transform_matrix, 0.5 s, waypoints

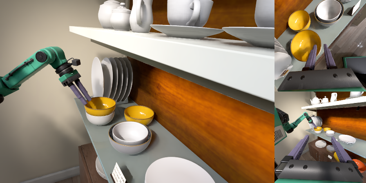R 388 -65 1173, 0 100 -7, 99 -1 -10, 80. L 318 538 1043, 59 9 -81, 1 -99 -10, 24. Camera 718 -58 1351, -26 90 -34, 95 30 7
right matrix: 0.105 0.995 0.001 0.388 0.071 -0.009 0.997 -0.065 0.992 -0.104 -0.072 1.173; gripper: 0.080
left matrix: 0.810 0.013 0.586 0.318 -0.048 -0.995 0.088 0.538 0.584 -0.100 -0.806 1.043; gripper: 0.024

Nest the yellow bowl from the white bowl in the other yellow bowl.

right matrix: 0.103 0.995 0.001 0.388 0.070 -0.008 0.998 -0.065 0.992 -0.103 -0.071 1.173
left matrix: 0.827 0.027 0.561 0.347 -0.040 -0.993 0.107 0.541 0.560 -0.111 -0.821 1.001
